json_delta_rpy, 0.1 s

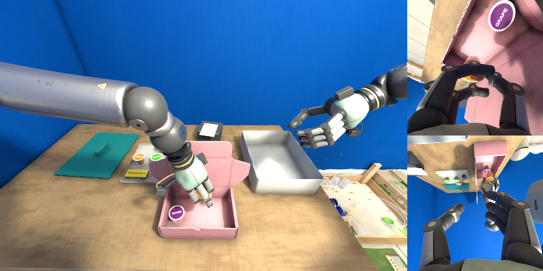R 549 -182 306, -13 81 -57, -99 -17 -1, 42, tips 0 -31 145, 23 29 147, 0 29 147, -23 29 147. L 429 69 134, 10 -27 -96, 76 64 -11, 41, tips 0 25 144, 23 18 116, 0 -35 148, -23 19 115. Base. Camera 141 14 557, 80 13 -59, 17 -99 0

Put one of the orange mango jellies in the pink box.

{"right": {"position": {"x": 0.1, "y": -0.5, "z": -0.1}}, "left": {"position": {"x": 4.9, "y": -14.1, "z": -2.7}, "grip": 0.21}}
